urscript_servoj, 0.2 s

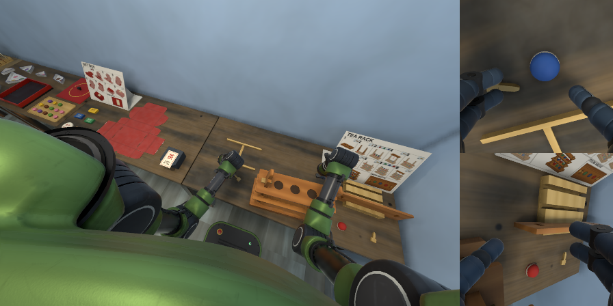R joints 10 11 99 3 -106 65, 556 -381 975, 22 -60 -77, 15 -76 63, 66, tips 0 -42 145, 12 40 146, -12 41 146. L joints -17 -3 95 -37 -85 -100, 456 172 846, -2 -3 -100, 46 88 -4, 65, tips 0 42 145, 12 -41 147, -12 -41 146. Torso joints 730. Base. Camera 97 22 1720, 48 17 -86, 33 -94 0
servoj([0.1813, 0.1874, 1.7328, 0.0442, -1.8487, 1.1424]) # right
rq_move(122) # right
set_thumb([0.000, -0.042, 0.145]) # right
set_index([0.012, 0.040, 0.146]) # right
set_middle([-0.012, 0.041, 0.146]) # right
servoj([-0.2920, -0.0531, 1.6666, -0.6496, -1.4902, -1.7515]) # left
rq_move(123) # left
set_thumb([0.000, 0.042, 0.145]) # left
set_index([0.012, -0.041, 0.147]) # left
set_middle([-0.012, -0.041, 0.146]) # left
set_torso([0.730])
set_base([0.000, 0.000, 0.0000])

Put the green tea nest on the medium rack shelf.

servoj([0.1440, 0.2151, 1.6356, -0.0482, -1.8782, 0.8371]) # right
rq_move(121) # right
set_index([0.012, 0.041, 0.146]) # right
set_middle([-0.012, 0.042, 0.146]) # right
servoj([-0.2918, -0.0557, 1.6604, -0.6612, -1.4861, -1.7279]) # left
set_middle([-0.012, -0.041, 0.147]) # left
set_base([0.000, 0.000, 0.0003])
